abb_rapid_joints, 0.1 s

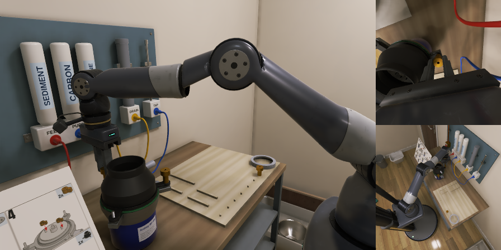R joints -27 62 29 0 89 117, 634 296 172, 0 -1 -100, 100 2 0, 22. Torso joints 485. Base. Camera 100 582 457, 61 -73 -29, -77 -63 -4
MoveAbsJ [-27.4,62.4,28.9,-0.4,88.7,116.6], vmax, fine, tool0;
g_MoveTo 22.4;
Set_torso [484.5];
Set_base [0.0,0.0,0.0];

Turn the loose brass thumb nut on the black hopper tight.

MoveAbsJ [-27.4,62.3,29.2,-0.1,88.3,145.9], vmax, fine, tool0;
g_MoveTo 0.4;
Set_base [-0.1,0.0,0.0];
